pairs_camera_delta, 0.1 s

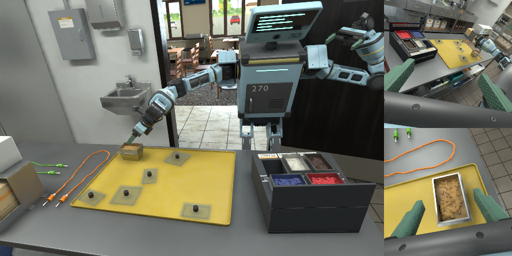R -295 49 1130, -62 61 50, 25 -45 86, 84. L 711 -404 1078, -77 56 -31, -60 -48 64, 110. Base. Camera 653, -7 -89 -44

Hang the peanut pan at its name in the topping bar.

R: position x=-9 y=+7 z=+5 rotation rx=-0.1 ry=-0.2 rz=+0.4 | L: position x=+0 y=+0 z=+0 | base forward=+0 left=+0 turn_left=+0.0
